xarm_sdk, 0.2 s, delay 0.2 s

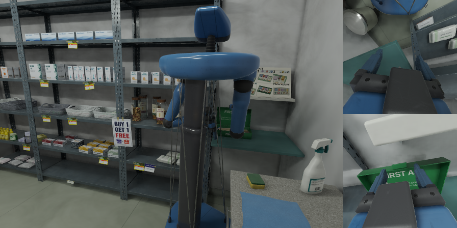R 641 70 254, 88 45 -14, 45 -89 0, 75. L 234 76 55, 20 -8 -98, 17 99 -4, 93. Base. Camera -1097 -694 594, 72 66 -23, 68 -74 2
right.set_servo_cartesian([641.1, 70.2, 254.3, -179.8, -82.2, 26.6])
right.set_gripper_position(676)
left.set_servo_cartesian([233.8, 75.5, 55.4, -177.5, 12.2, 170.9])
left.set_gripper_position(838)
base.move(0.0, 0.0, 0.0)

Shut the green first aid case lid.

right.set_servo_cartesian([663.2, 82.5, 252.7, -179.8, -82.1, 26.1])
left.set_servo_cartesian([233.9, 75.7, 55.3, -177.5, 12.1, 170.9])
base.move(-0.1, 0.0, 0.0)
